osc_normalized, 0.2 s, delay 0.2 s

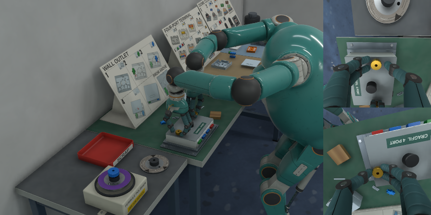R 421 211 69, 1 0 -100, 43 90 0, 16, tips 0 -18 146, 12 15 146, -12 16 147. L 470 357 71, 0 0 -100, 94 -34 0, 30, tips 0 25 146, 12 -23 147, -12 -23 146. Base. Camera 231 1688 955, 19 -85 -50, -98 -19 -5

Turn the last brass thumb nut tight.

[-0.003, 0.002, -0.001, -0.002, 0.001, -0.627, 0.97, 0.000, 0.000, 0.000, 0.000, 0.000, 0.000, 0.000, 0.000, 0.000, -0.002, 0.008, 0.000, -0.001, 0.001, 0.628, 0.51, 0.000, 0.000, 0.000, 0.000, 0.000, 0.000, 0.000, 0.000, 0.000, 0.000, 0.000, 0.000]
